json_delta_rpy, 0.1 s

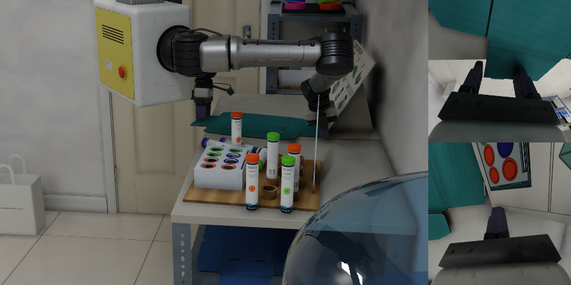R 558 -203 891, 35 5 -94, 73 -64 24, 0. L 348 242 870, -12 -12 -99, -68 -71 17, 60. Base. Camera -742 -1607 1528, 49 80 -34, 85 -53 0

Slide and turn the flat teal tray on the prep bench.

{"right": {"position": {"x": 3.9, "y": 4.1, "z": 0.2}, "grip": 0.04}}
